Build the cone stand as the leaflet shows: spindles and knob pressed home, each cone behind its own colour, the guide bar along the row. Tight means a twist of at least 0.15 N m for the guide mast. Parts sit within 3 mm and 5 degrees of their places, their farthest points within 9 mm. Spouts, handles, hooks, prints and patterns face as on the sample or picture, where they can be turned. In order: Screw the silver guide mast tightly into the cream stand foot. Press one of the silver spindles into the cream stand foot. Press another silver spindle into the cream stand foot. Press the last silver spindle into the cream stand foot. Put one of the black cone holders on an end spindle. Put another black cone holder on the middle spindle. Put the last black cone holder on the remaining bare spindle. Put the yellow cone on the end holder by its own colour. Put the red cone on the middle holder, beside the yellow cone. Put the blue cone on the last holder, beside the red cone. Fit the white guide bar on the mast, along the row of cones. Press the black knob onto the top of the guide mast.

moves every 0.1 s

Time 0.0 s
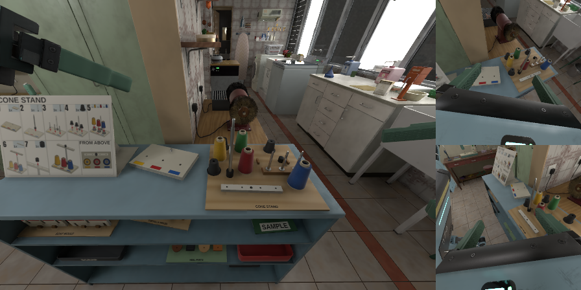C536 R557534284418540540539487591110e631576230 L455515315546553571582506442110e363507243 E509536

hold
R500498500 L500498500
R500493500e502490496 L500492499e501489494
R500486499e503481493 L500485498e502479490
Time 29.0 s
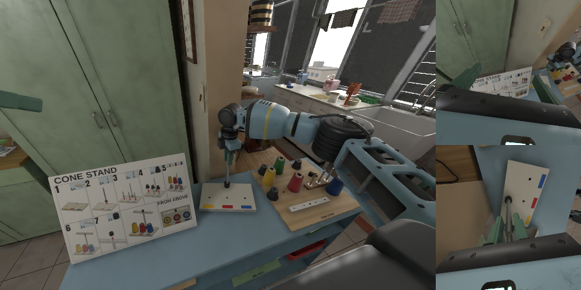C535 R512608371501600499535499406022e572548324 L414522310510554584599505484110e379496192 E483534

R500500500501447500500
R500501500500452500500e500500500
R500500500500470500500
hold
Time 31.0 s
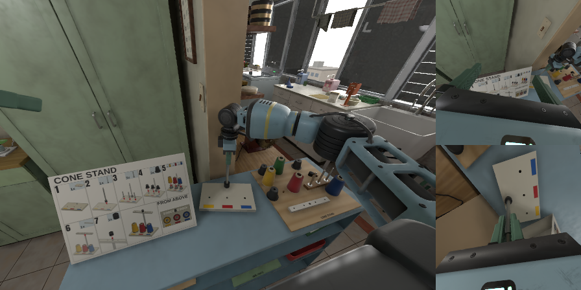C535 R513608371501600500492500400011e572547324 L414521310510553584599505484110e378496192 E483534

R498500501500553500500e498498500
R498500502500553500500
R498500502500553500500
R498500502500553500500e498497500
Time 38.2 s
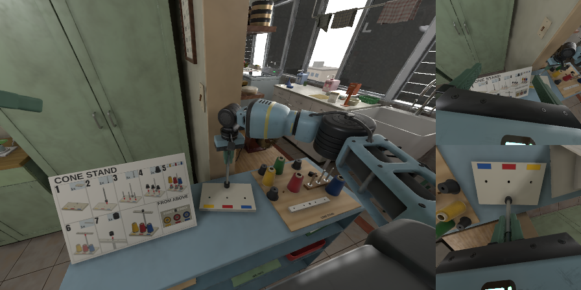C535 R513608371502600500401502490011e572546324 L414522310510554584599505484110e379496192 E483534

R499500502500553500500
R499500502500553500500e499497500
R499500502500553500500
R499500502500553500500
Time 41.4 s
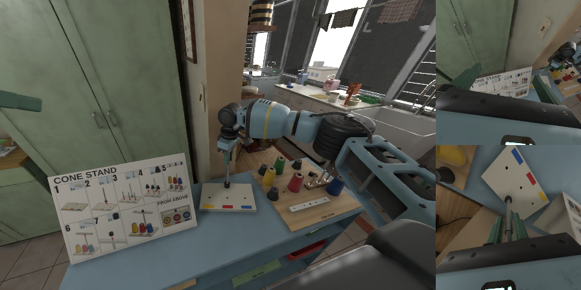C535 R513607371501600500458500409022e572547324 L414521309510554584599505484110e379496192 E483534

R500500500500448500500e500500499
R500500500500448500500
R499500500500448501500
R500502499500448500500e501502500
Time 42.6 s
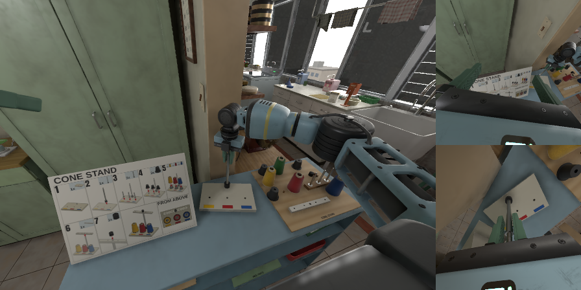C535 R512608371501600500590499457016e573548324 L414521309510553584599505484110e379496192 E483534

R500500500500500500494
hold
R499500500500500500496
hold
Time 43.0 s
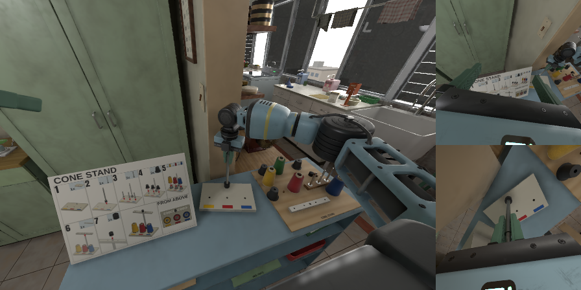C535 R513608371502600500590499457011e573548324 L414521309510554584599505484110e379496192 E483534

R499500501500504500497
R499500501500522500497
R499500500500542500497
R499500501500551500504e500497499
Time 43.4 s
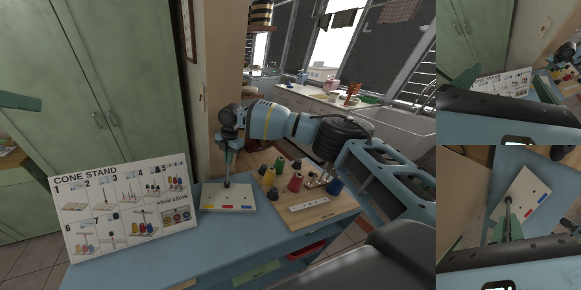C535 R513608371501600500565499424011e573549324 L414521310510554584599505484110e379496192 E483534

R499500501500552500500
R499500501500553500500
R499500501500553500500e499498500
R499500501500553500500
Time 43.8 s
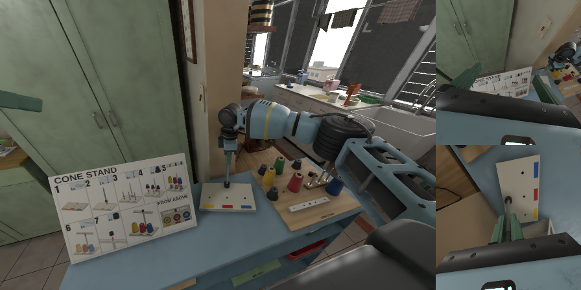C535 R513608371501600500492500400011e573548324 L414522310510553584599505484110e378496192 E483534

R498500501500553500500
R499500501500553500500e499497500
R499500501500553500500
R499500501500553500500
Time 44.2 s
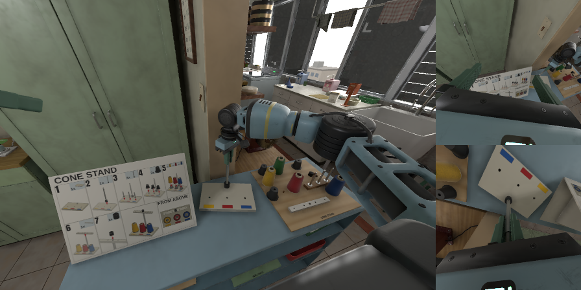C535 R513608371502600500424501436011e573547324 L414522310510554584599505484110e379496192 E483534

R499500502500553500500e499497500
R499500502500553500500
R499500502500554500500
R499500502500554500500e499497500
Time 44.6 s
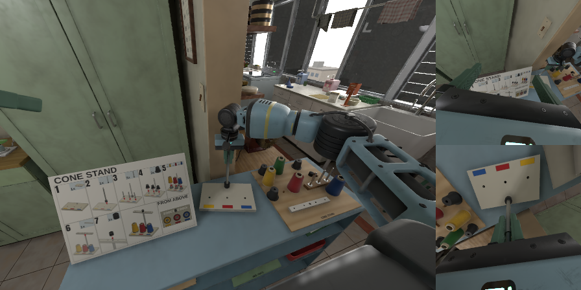C535 R513608371502600500400502500011e572546324 L414521310510554584599505484110e379496192 E483534

R499500502500553500500
R499500502500553500500
R499499502500553500500e499497499
R500499502500553500500
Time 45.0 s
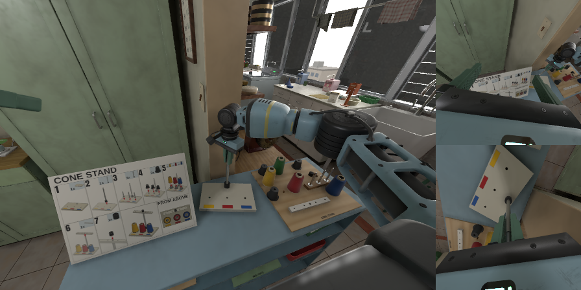C535 R512608370502600500437501578011e572545324 L414521310510553584599505484110e379496192 E483534

R500499502500553500500
R500499501500553500500e499496500
R500499501500550500500
R500499501500531500500
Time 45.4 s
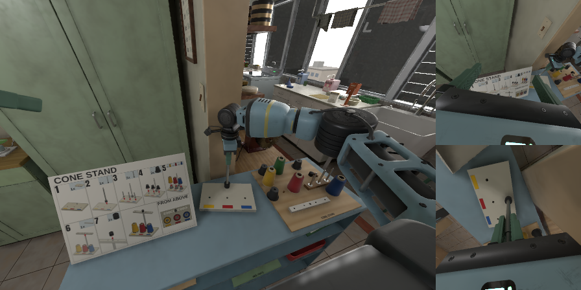C535 R513608371502600500500500600011e572544324 L414521310510554584599505484110e379496192 E483534

R500499501500511501500
hold
hold
R500499501500500500511
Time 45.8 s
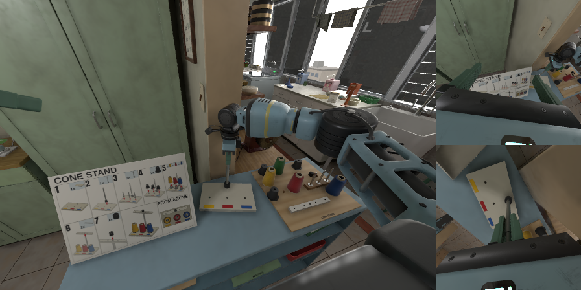C535 R513608371502600500509500600012e572544324 L414521310510554584599505484110e379496192 E483534

hold
hold
hold
R500501500500496501500
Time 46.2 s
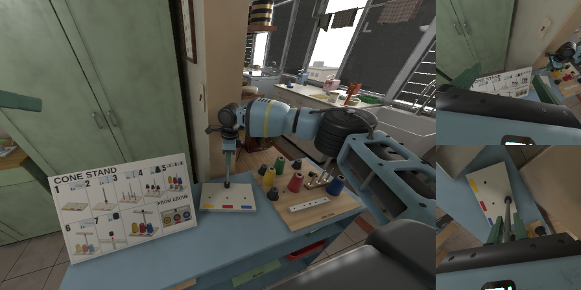C535 R513608371501600500509500600022e572544324 L414522310510554584599505484110e379496192 E483534

R500500500500478501500
R500500500500458500500e500500500
R500500500500450500500
R499500500500448500500
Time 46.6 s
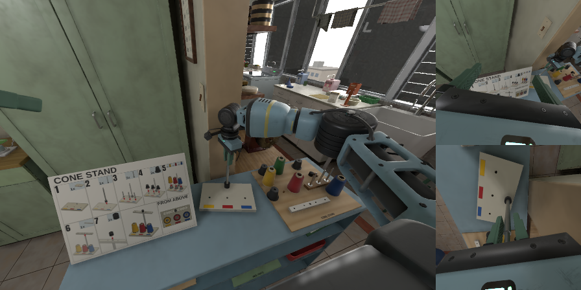C535 R512608371501600500450501586022e572545324 L414521310510554584599505484110e379496192 E483534

R500500500500448500500e500502500
R500500500500448500500
R500500500500448500500
R500501500500447500500e501501499
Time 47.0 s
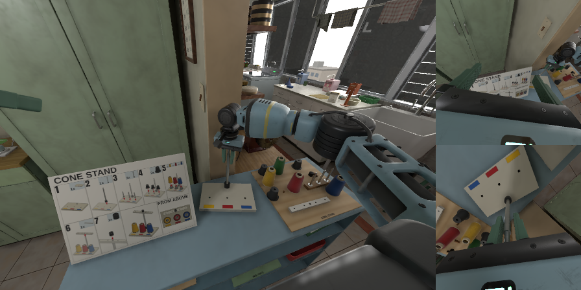C535 R512608371501600499403501525022e572546324 L414521310510554584599505484110e379496192 E483534

R500500500500447500500
R500499500500448500500
R500501500500448500500e501501500
R500500500501448501500
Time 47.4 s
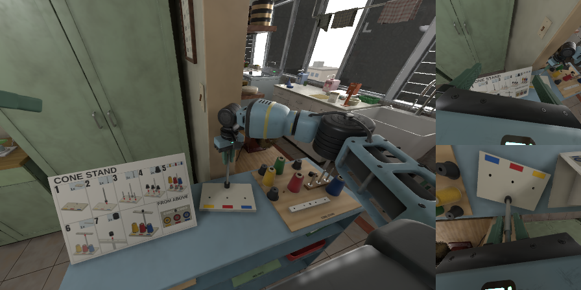C535 R512608371501600499410501457022e572547324 L414522310510554584599505484110e379496192 E483534

R500499500500448500500
R500499500500448500500e499500500
R500500500500448500500
R500500500500448500500
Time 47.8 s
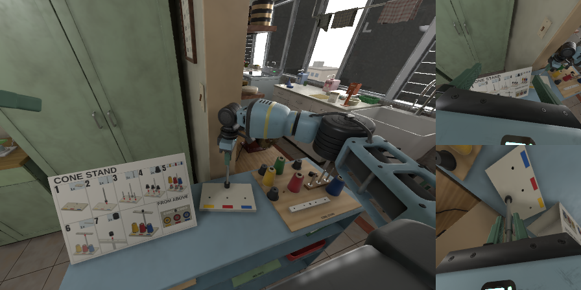C535 R512607371501600500467500406022e572547324 L414521309510553584599505484110e379496192 E483534

R500501500500448500500e500501500
R500500500500447500500
R500499500501447500500
R500500500500448501500e501501499
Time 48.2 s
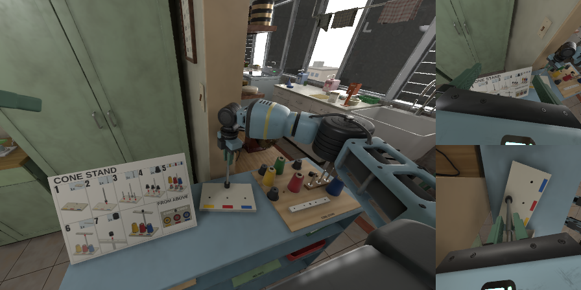C535 R512608371501600500553499416022e573548324 L414521309510554584599505484110e379496192 E483534

R500501500500448500500
R500500500501451500500
R500501500500470500500
R500499500500490500500
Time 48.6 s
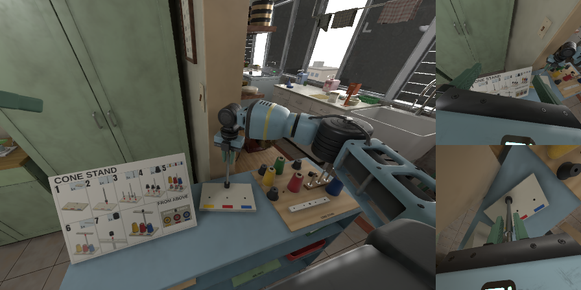C535 R513608371501600500590499456022e572549324 L414522310510554584599505484110e379496192 E483534

hold
R500500500500500500494
hold
R500500500500500500494
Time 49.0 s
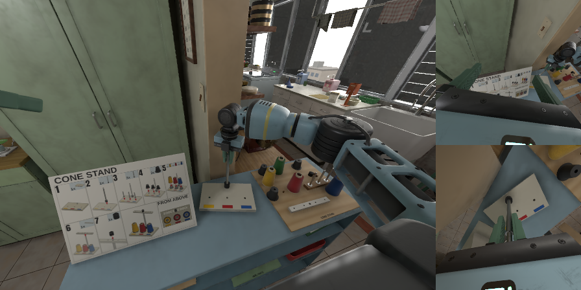C535 R512608371501600500590499457016e572549324 L414522310510554584599505484110e379496192 E483534

hold
R499500500500500500496
hold
R499500500500504500500
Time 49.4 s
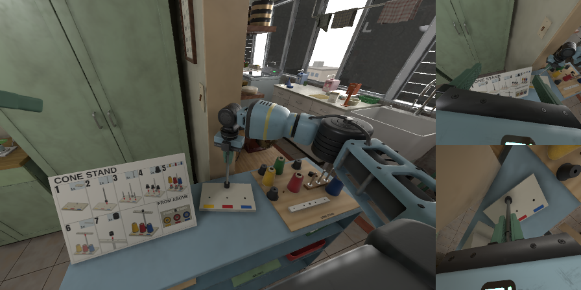C535 R513608371501600500590499457011e572549324 L414522310510554584599505484110e379496192 E483534

R499500500500522500500e500497500
R499500500500542500500
R499500500500551500500
R499500500500553500500e499497500
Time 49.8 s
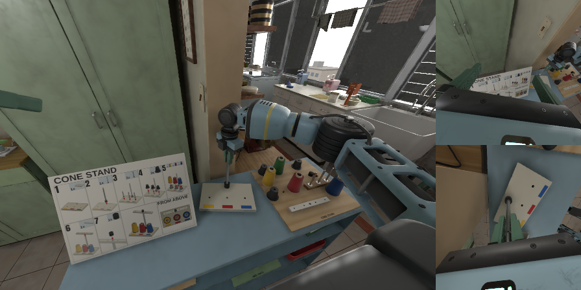C535 R513608371501600500549499413011e573549324 L414521310510554584599505484110e378496192 E483534

R499500501500553500500
R498500501500553500500
R498500501500553500500e499498500
R498500501500552500500
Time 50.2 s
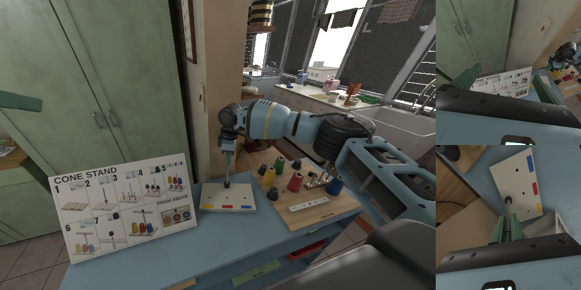C535 R513608371501600500472500404011e572548324 L414522310510554584599505484110e378496192 E483534

R498500501500553500500
R498500501500553500500e498497500
R498500502500553500500
R499500502500553500500
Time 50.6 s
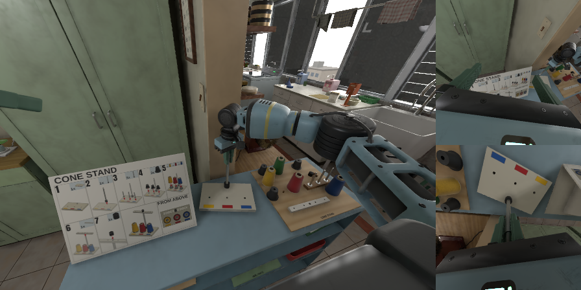C535 R513608371501600500412501452011e572547324 L414521310510553584599505484110e378496192 E483534

R499500502500553500500e498497500
R499500502500553500500
R499500502500553500500
R499500502500553500500e499497500
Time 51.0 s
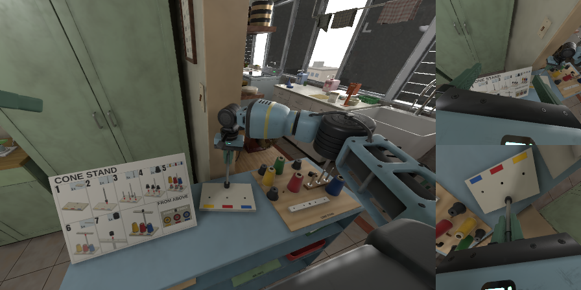C535 R512608371502600500404502529011e572546324 L414522310510554584599505484110e379496192 E483534

R499500502500553500500
R499500502500553500500
R500500502500553501500e499497500
R500500502500553501500
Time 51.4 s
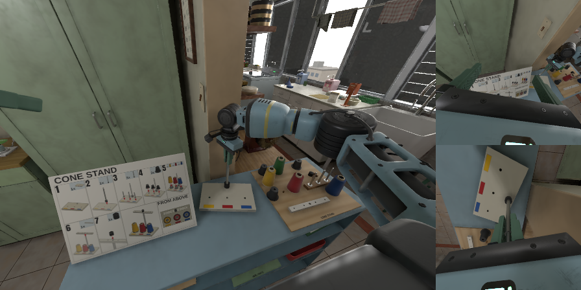C535 R512608371502600500454501589011e572545324 L414521310510553584599505484110e379496192 E483534

R500500502500553500500
R500500501500550500500
R500500501500531501500e500497500
R500499501500511501500
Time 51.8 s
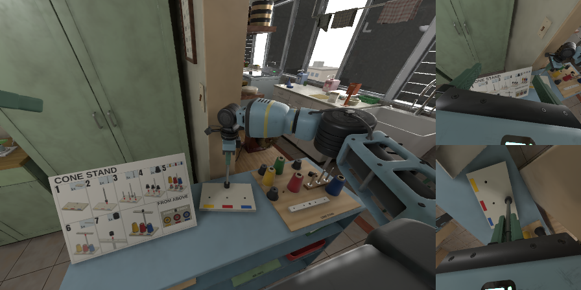C535 R512608371502600500509500600011e572544324 L414522310510553584599505484110e379496192 E483534

hold
hold
R500499501500500500511
hold
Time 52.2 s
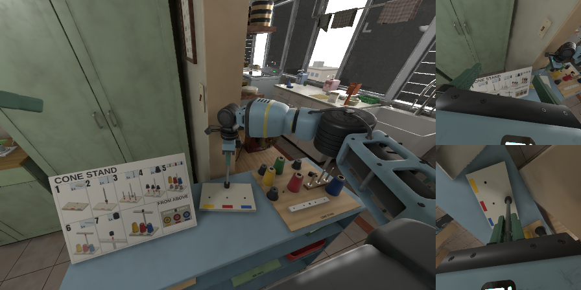C535 R512608371502600500509500600021e571544324 L414522310510554584599505484110e379496192 E483534

hold
hold
R500501500500496501500
R500501500500478501500
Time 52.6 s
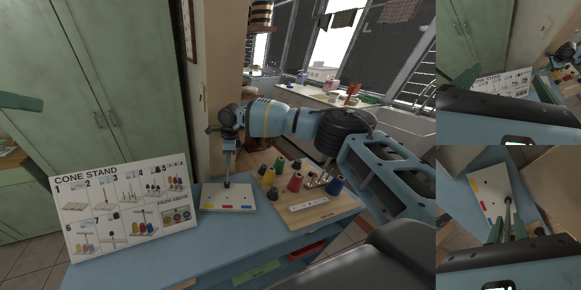C535 R512608371501600500507500600022e572544324 L414522310510554584599505484110e379496192 E483534

R500501500500458500500
R500500500500450500500e500501501
R500500500500448500500
R500500500500448500500
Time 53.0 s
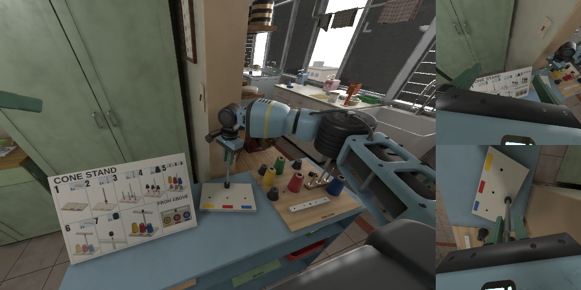C535 R512608371501600500433501575022e572545324 L414522309510554584599505484110e379496192 E483534

R500499500500448500500e500501500
R501500500500448500500
R500500500500447500500
R500500500500448500500e500501499
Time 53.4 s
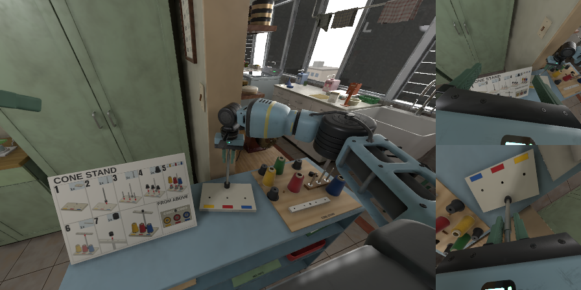C535 R513608371501600499400501505022e572546324 L414521309510554584599505484110e379496192 E483534

R500500500500448500500
R500499500501448500500
R500502499500448500500e501501500
R500500500500448500500
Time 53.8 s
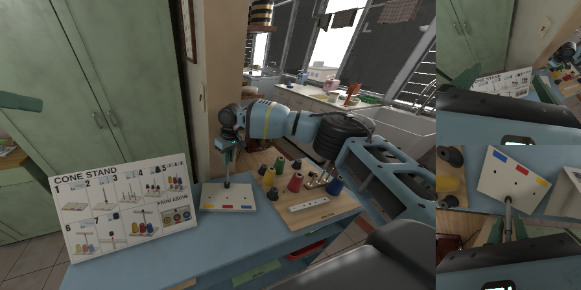C535 R513608371501600500420501440022e572547324 L414522310510554584599505484110e379496192 E483534

R500499500500447500500
R500500500500447500500e500501500
R500501500500448500500
R500500500500448500500
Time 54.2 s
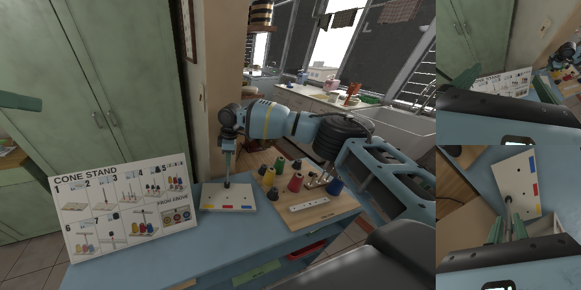C535 R512608371501600500497500400022e572548324 L414521310510554584599505484110e379496192 E483534

R500500500500448500500e500500500
R500500500500448501500
R500499500500448501500
R500500500500448500500e500501500
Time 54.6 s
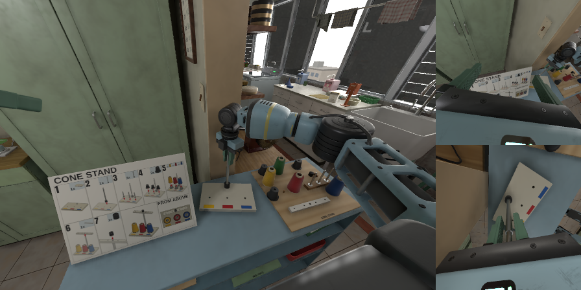C535 R513608371501600499569499427022e573549324 L414521310510554584599505484110e379496192 E483534

R500500501501451500500
R499500500501469500500
hold
R500500500
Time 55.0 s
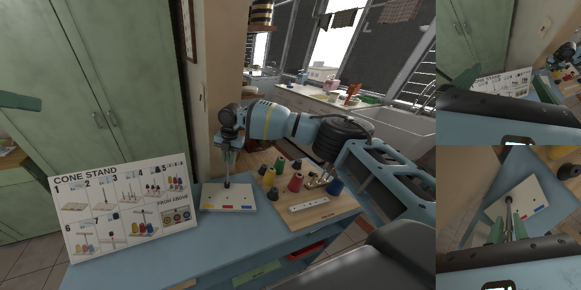C535 R512608371501600500591499457022e573549324 L414521309510554584599505484110e379496192 E483534

R500500500500500500494
hold
R500500500500500500494
R500500500500500500494
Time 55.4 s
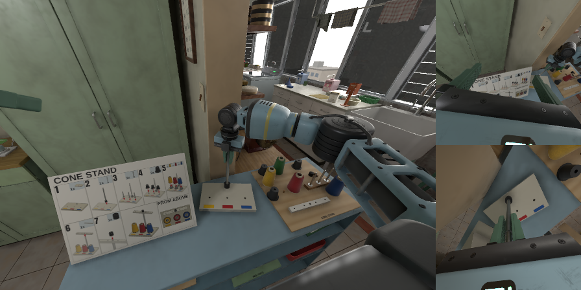C535 R513608371501600500591499458013e573549324 L414521309510554584599505484110e379496192 E483534

R500500500500500500495
R499500501
R499500501500504500500
R499500501500522500497
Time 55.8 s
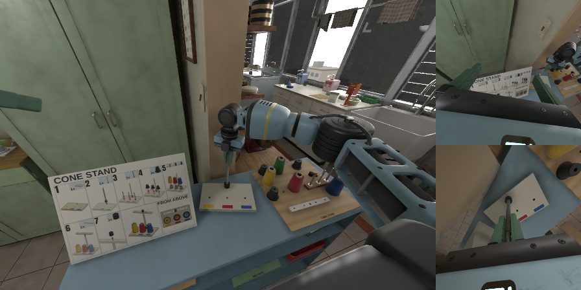C535 R513608371501600500588499452011e573549324 L414521309510554584599505484110e379496192 E483534

R499500501500542500497e499497499
R499500501500551500497
R499500501500553500497
R499500501500553500497e500497500
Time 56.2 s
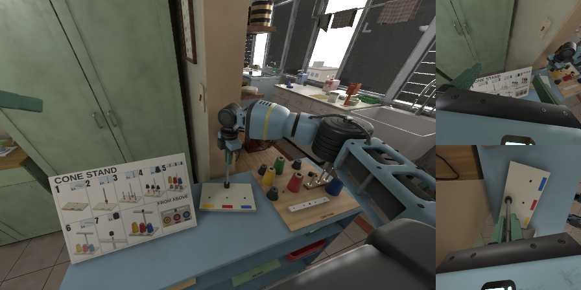C535 R513608371502600500531499405011e572549324 L414522310510554584599505484110e378496192 E483534

R499500501500553500497
R499500501500553500497
R499500501500553500497e499498500
R499500501500554500497
